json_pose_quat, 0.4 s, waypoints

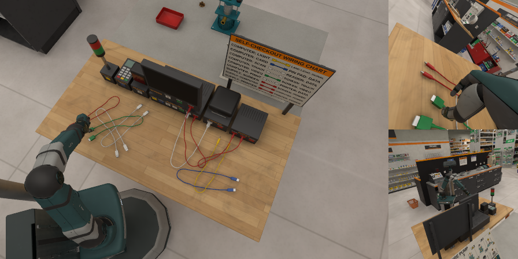R 53 532 896, 8 1 -100, -10 99 1, 18, tips 15 24 124, 15 70 125, 7 43 74. Base. Camera 470 -57 2088, 9 33 -94, 96 -26 0
{"arm": {"position": [0.053, 0.532, 0.896], "rotation": [0.042, -0.052, 0.998, 0.005], "gripper": 0.018, "thumb": [0.015, 0.024, 0.124], "index": [0.015, 0.070, 0.125], "middle": [0.007, 0.043, 0.074]}, "base": [0.000, 0.000, 0.000]}

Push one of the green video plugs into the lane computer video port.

{"arm": {"position": [0.049, 0.529, 0.884], "rotation": [-0.020, 0.035, 0.999, 0.001], "middle": [0.006, 0.043, 0.075]}}
